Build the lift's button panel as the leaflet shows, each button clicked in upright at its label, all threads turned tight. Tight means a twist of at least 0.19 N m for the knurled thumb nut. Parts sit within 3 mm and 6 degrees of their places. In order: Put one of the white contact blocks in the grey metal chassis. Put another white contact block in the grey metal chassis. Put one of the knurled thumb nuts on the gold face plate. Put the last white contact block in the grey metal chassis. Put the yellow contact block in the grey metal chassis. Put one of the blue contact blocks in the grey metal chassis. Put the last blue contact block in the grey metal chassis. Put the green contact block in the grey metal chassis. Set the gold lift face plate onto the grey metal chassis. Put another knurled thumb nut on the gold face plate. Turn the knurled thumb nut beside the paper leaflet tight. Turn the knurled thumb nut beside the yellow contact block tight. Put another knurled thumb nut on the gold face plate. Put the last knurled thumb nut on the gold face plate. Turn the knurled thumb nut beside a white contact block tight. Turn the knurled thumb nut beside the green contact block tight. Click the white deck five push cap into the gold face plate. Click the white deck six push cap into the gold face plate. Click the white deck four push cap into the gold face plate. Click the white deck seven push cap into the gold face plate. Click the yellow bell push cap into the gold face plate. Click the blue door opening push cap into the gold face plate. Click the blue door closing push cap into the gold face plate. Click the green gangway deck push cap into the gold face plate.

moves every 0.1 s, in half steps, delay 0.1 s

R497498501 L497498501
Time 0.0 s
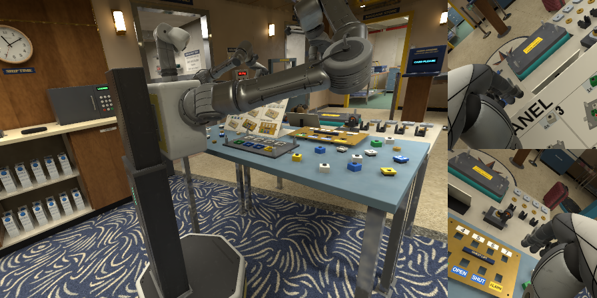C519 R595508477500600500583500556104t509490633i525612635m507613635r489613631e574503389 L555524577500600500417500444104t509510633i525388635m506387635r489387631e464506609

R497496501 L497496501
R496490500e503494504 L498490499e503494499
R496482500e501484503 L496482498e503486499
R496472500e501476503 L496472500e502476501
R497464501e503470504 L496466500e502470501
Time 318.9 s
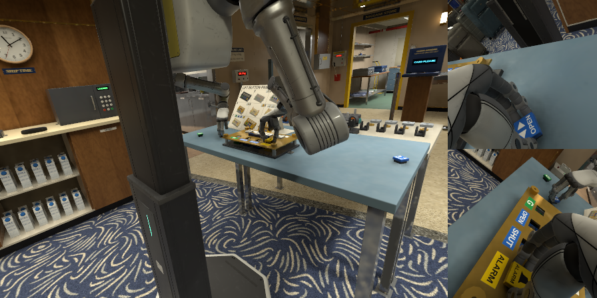C519 R544572475500600500433500574027t515529634i525572635m507572635r489547560e554537374 L490583555500600499506501600026t515470634i526427635m506427635r489453560e421493559

R500496497 Lt500478493
Ri500501500m500501500 Lt500478493
Rt500500499i500501500m500501500 Lt500478493
R498494499t499497500i500504500m500504500 Lt500478493
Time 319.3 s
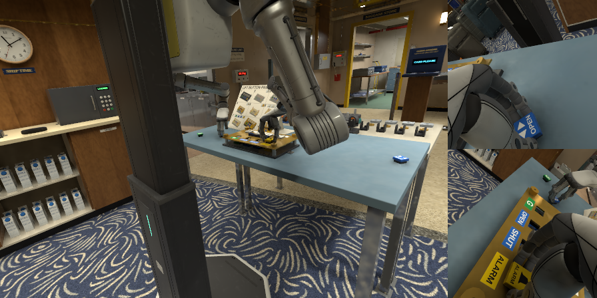C519 R544572475500600500433500574031t515527634i526574635m507574636r489547560e554537374 L490583555500600499506501600026t515470634i526427635m506427635r489453560e421493559

R497478500t499496500i500503500 Lt500478493
R496466502t500502500i500497500m500496499r500497511 Lt500478493
R499472502t501507500i500492500m500490500 Lt500478493
R500484500t502511500i500489500m500488500r500498508 Lt500478493
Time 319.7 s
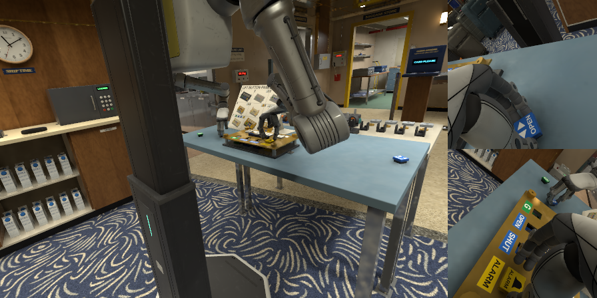C519 R544568475500600500433500574035t514525634i526576635m507576635r489545563e555536375 L490583555500600499506501600026t515470634i526427636m506427635r489453560e421493559

R500492497t502511500i500489500m500490500 Lt500478493m500510497
Rt501508500i500496500m500495500 Lt500478493
Rt500502500i500496500m500497500 Lt500478493
Ri500499500 Lt500478493
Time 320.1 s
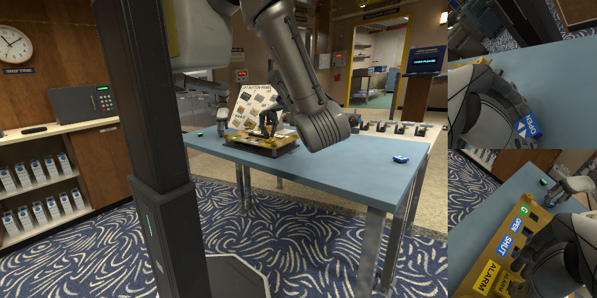C519 R544566476500600500433500574009t516537634i526563635m507563635r489543571e555536376 L490583555500600499506501600026t515470634i526427636m507427635r489453560e421493559

R500502497t500507498i499494499m499495498r500500499 Lt500478493
R500504497t500501500i500499500m499500500r500500501 Lt500478493
R500508497t500503499i500498499m500499499r499500500 Lt500478493
R500512497t500498501i500502500m500502501r500500501 Lt500478493
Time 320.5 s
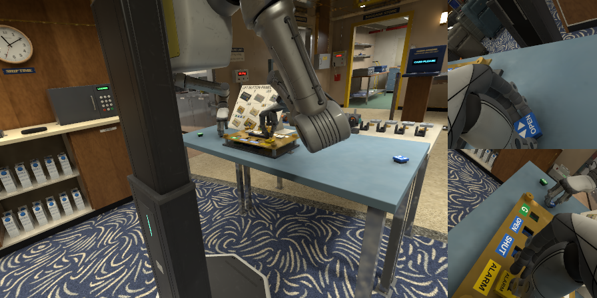C519 R544567476500600500433500574002t517541633i525560635m506560634r489543571e555536375 L490583555500600499506501600026t515470634i526427636m507427636r489453560e421493559

R500516497 Lt500478493
R500518497 Lt500478493
R500520497 Lt500479493
R500522497501500498500 L500490497t500479493
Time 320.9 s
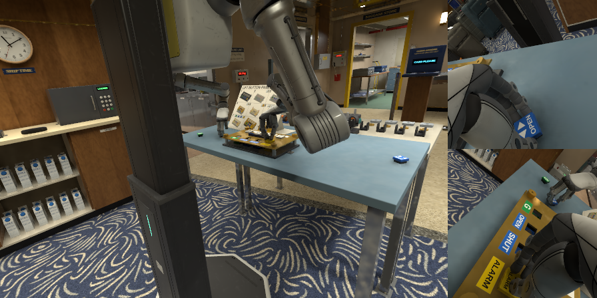C519 R544570476500600500433500574006t517539634i525561635m506561635r489543572e555536375 L490583555500600499506501600026t515470634i526427636m507427636r489453560e421493559

R501528498i501501501 L501470498t500479493
R501530498 L505444494500498500500t500479493
R501532498 L514422481500492500500t500479493e481460516
Rt500501501m501502501 L527416457500484500500t500479493e479460515
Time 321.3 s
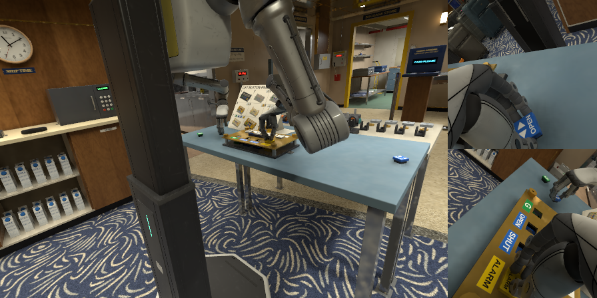C519 R543570476501600500433501574006t517539634i525561635m506561635r489543572e555536375 L490577554501600500505500600026t515470634i526427636m507427636r489453560e419491560

L543428432500472500500t500479494
R502530497i501502501 L555450412499464502500t499479494
R501522498t500501501i501502501e488506493 L561470401497460500500t499479494
R501512498t500498501i501505501m500505500 L563484398498458499500t499478493
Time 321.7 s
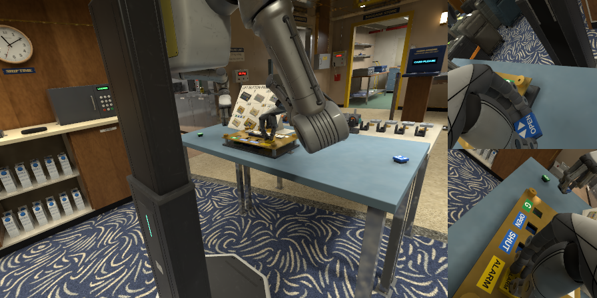C519 R544570476501600500433501574005t517539634i525561635m507561635r489543572e555536375 L497562542500600501487499599027t515470634i526427635m507427636r489453560e416486562

R501500498t499493500i501510500m500509500 L564494393498458499500t499478493
R502484497t498491500i501512500m500509500 L562498392498458499500t499478493
R506462495t498490500i500508500m500503500 L561504391498458499500t499478493
R525454483502504501500t499497500i499500500 L559510390500458497500t499479493
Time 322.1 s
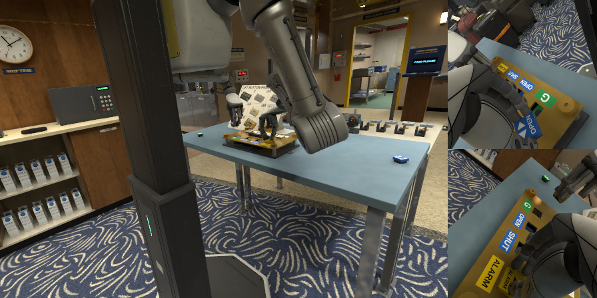C519 R544569476500600499433501574019t516534635i526570635m507570635r489543572e555537375 L510561521499600500459499591027t515470634i526427635m507427636r489453560e418494558

R565472463502512501500t500501500i499497500m500498500e523482465 L557520396500460497500t499479494
R600490445502516501500t500499500i499500500m500502500e526476445 L547532413500466497500t499479494
R619500436500518500500t499495500i500505500m500506500e531470438 L532542444501478498500t499479494
R624500437500520500500t499491500i500509500m500509500e533466442 L513542472501490498500t499479493
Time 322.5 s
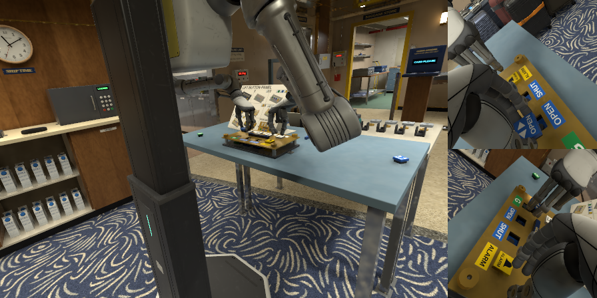C519 R556563470500600500438500578022t515532635i525570635m507570635r489543572e559533369 L521564502499600499436500577027t515470634i526427635m507427636r489453560e424511547

R622500439500520500500t499491499i500509500m500509500e530466445 L503526492t499479493
R621498440498520499500e530466453 Lt499479494
R618500441498520499500e527468460 Lt499479494
R620500439500520497500e526468465 Lt499479494
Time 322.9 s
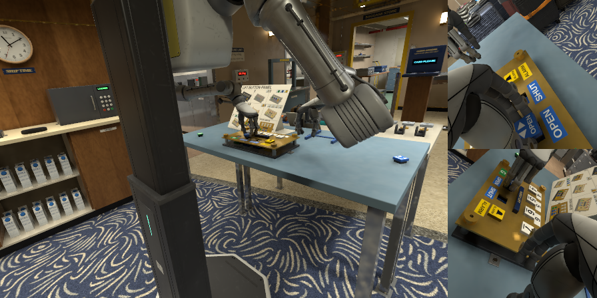C519 R584563455500600500451500587043t514521634i525581635m507581635r489543572e567525355 L523570498500600500433500574026t515470634i526427635m507427636r489453560e424516543

R620500439501520498500e526468472 Lt499479494
R620498439500520500500e528470479 Lt499479494
R620498439498518499500e531470485 Lt499479494
R618500441498518499500e533472492 Lt499479493
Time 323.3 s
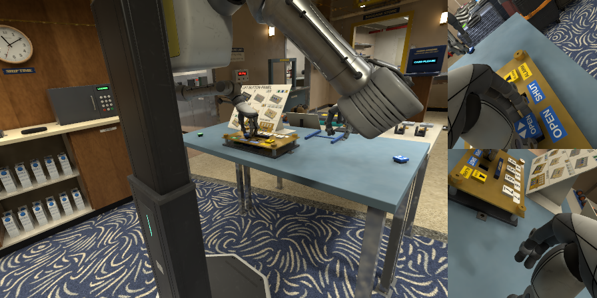C519 R606563444499600501462499593044t514521634i525581635m507581635r489543572e570520350 L523570498500600500433500574027t515470634i526427635m507427636r489453560e424516543

R618500441500520497500e533472499 Lt499479493
R618506441500520497500e532474507 Lt499479494
R614514443500518497500e534478515 Lt499479494
R598524448498516499500 Lt499479494
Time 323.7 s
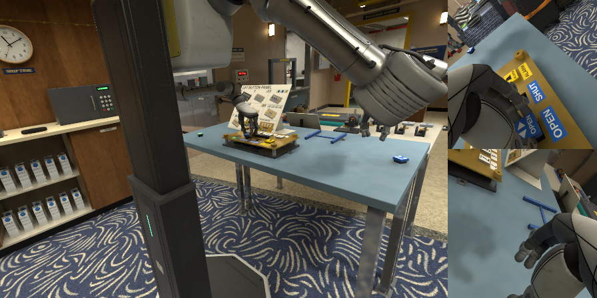C519 R634564430499600501476499597044t514521634i525581635m507581635r489543572e579513350 L523570498500600500433500574026t515470634i526427635m507427636r489453560e424516543

R569534464498512499500 Lt499479494
R537536480498508499500 Lt499479494
R512522494 Lt499479494
Lt499479494
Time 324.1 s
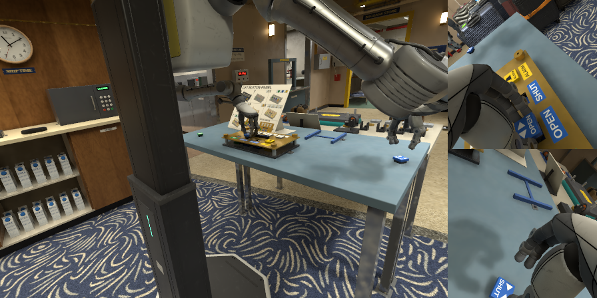C519 R647570424499600501484499599044t514521634i525581635m507581635r489543572e582512353 L523570498500600500433500574027t515470634i526427635m507427636r489453560e424516543

Lt499479494
R496498499 Lt499479494
Lt499479494
Lt499479494
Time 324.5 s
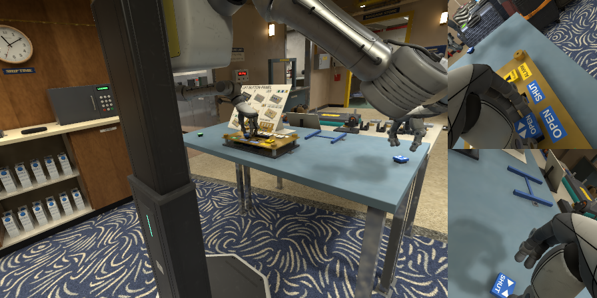C519 R647571423500600500484500599044t514521634i525581635m507581635r489543572e582512353 L523570498500600500433500574027t515470634i526427635m507427636r489453560e424516543

R496496502 Lt499479494
L496500502t499479494
Lt499479494
R497498500 Lt499479494
Lt499479494
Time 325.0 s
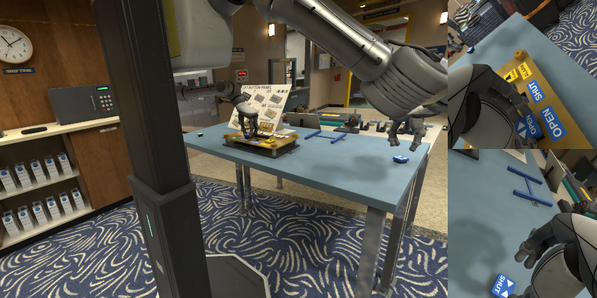C519 R647571424500600500484500599044t514521634i525581635m507581635r489543572e581512353 L523570498500600500433500574027t515470634i526428635m507427636r489453560e424516543

R497500500 Lt499479494
R497518500 Lt499479494
R497542500t500501501i500499500m500499500 Lt499479494
R499554502t501504501i500495500m500495500 L496502502500498500500t499479494
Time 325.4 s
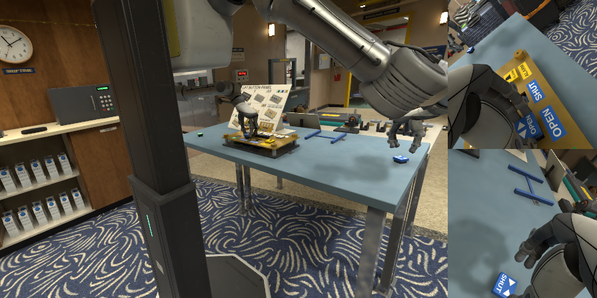C519 R647574424499600500484500599044t514521634i525581635m507581635r489543572e581512354 L523570498500600500433500574027t515470634i526428635m507427636r489453560e424516543

R499548502500500497500t501508500i500492500m500492500 L496506502t499479494
R497530500t502510500i500490500m500490500 L497508500t499479494
Rt502510500i500495500m500495500 L497506498t499479494
Rt500501500i500499500m500499500 Lt499479494
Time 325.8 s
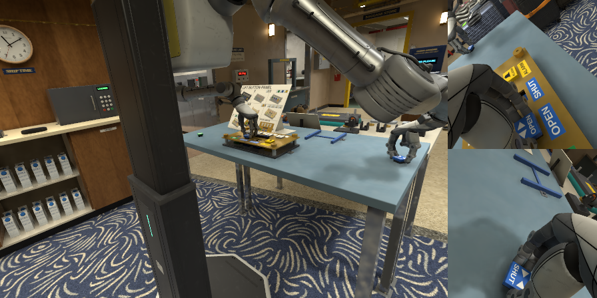C519 R648583424500600500484500599029t515528635i526573636m507573636r489543572e581515358 L523572499500600500432500573027t515470634i526427635m507427636r489453560e424516542

R496500499t501509497i499496498m499496498r500500498 L497500500t499479494
Rt501517494i499491497m499491496r500500497 Lt498479494
Rt502521493i499489497m499489496r500500497 L497500500t498479494m499510496
Rt502520494r500500497 Lt498479494
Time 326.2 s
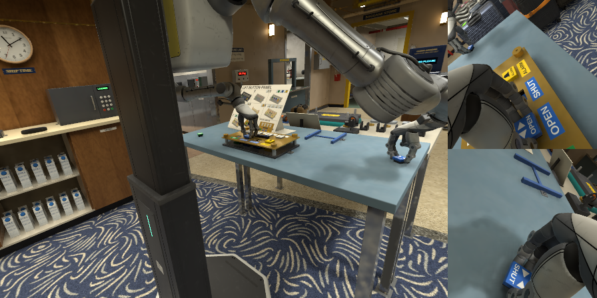C519 R647583424500600500484500599027t515529634i525572635m507572635r489543569e580515357 L523572499500600500432500573027t515470634i526428635m507427636r489453560e424516542

Rt501520494r500500497 Lt498479494i499511497
Rt501520494r500500497 Lt498479493
Rt501520494r500500497 Lt498478493
Rt501520494r500501497 Lt498478493
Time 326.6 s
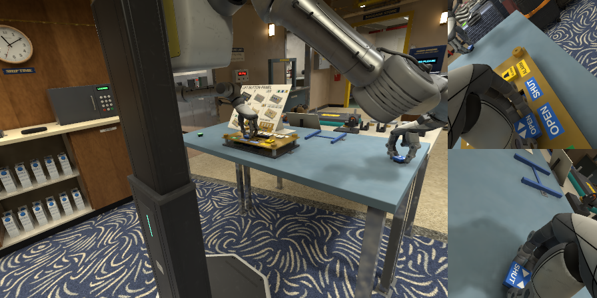C519 R647583424500600500484500599027t515529634i526572635m506572635r489544566e580515357 L523572499500600500432500573026t515470634i526428635m506427635r489453560e424516542

Rt501520494r500501497 Lt498482495i499509498m500508497
Rt501520494r500501497 Lt499492498i499504499m500504499
Rt501520494 L498496499t500501500i500499500m499500500
Rt501520494r500501498 Lm500499500
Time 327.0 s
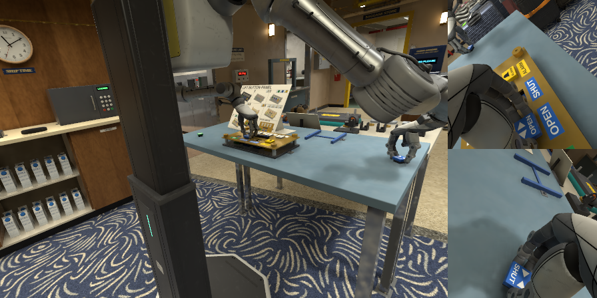C519 R647583424500600500484500599027t515529634i526572635m506572635r489545562e580515357 L523572499500600500432500573028t515471634i526427636m507427635r489453560e424516542

Rt501520494r499502499 Li500499500
Rt501520494 Lt500500499i500499500m500499500
Rt501520494 L497498500t500502500i500498500m500498500
Rt501520494 L498484499t499504500i500496500m500496500
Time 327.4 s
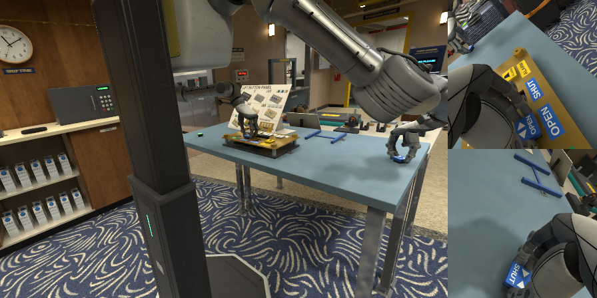C519 R647583424500600500484500599027t515529634i526572635m506572635r489547560e580515357 L523572498500600500432500573031t515473634i526425636m506425636r489453560e424516542

Rt501520494 L501470496t500500501i499502500m500502500r500503508
Rt501520494 L502468494t501495500i499507500m500507500r500504511
Rt501520494 L500478497t501491500i500511500m500510500
Rt500520494 L500488500t502490500i500511500m500511500
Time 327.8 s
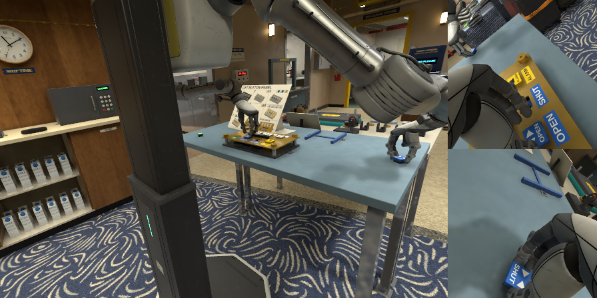C519 R647583424500600500484500599027t515529634i526572635m506572635r488547560e580515357 L523567498500600500432500573027t515471634i525429636m506428636r489457569e425515543

Rt500520494 Lt501491500i500506500m500506500
Rt500520494 Lt501496500i500504500m500505500
Rt500520494 Li500503499m500502499
Rt500520494 L496500499t501491497i499506498m500506497r500499498
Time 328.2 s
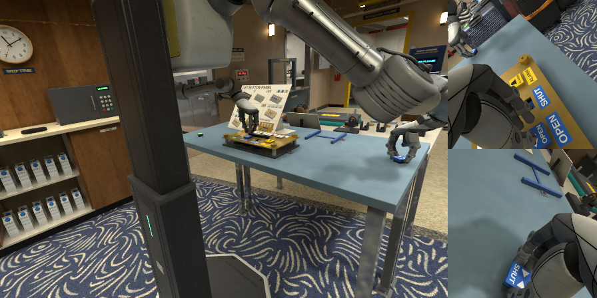C519 R647583424500600500484500599027t515529634i526572635m506572635r488547560e580515357 L524566498500600500432500573008t516462634i526438636m506438636r489457571e425515544

R498496499t500520494 L496502499t500498500i500501500m500501500r500499500
R498476499t500520494 L497506500t500496499i500501500m500502500
R494450501t500520494 L497510500t499503501i501497501m500498501r500500501
R477422511500496500500t500520494 L497514500i500498500
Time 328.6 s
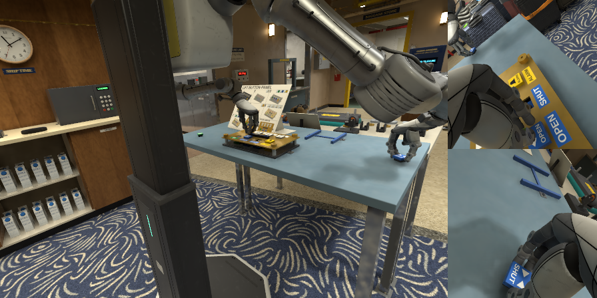C519 R647580424500600500484500599027t515529634i526572635m506572635r488547560e580515357 L524567498500600500432500573002t517458633i525440635m506440635r489456571e425515544

R455406524500492500500t500520494 L496518499
R426416540502490501500t500520494 L497520500
R402440552502486501500t500520494 L497520500
R386468560502484501500t500520494 L497524500
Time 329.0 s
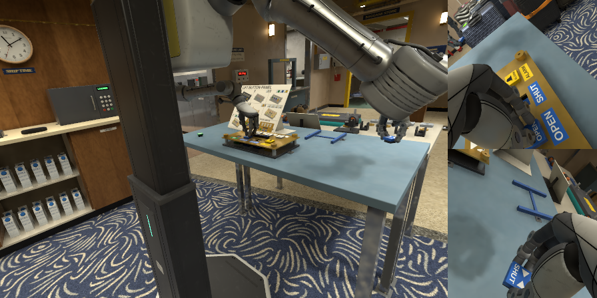C519 R637564430501600500479500598027t515529634i526572635m506572635r488547560e579512350 L524570498500600500432500573005t517460634i525438635m506439635r489456571e425516543

R381486566499482502500t500520494e472528507 L496528502
R380496568500482503500t500520494e471534516 L497530500t500500501
R383498568500482503500t500520494e475534521
R382500565500484503500t499520494e475532524 Li501499501m501499501
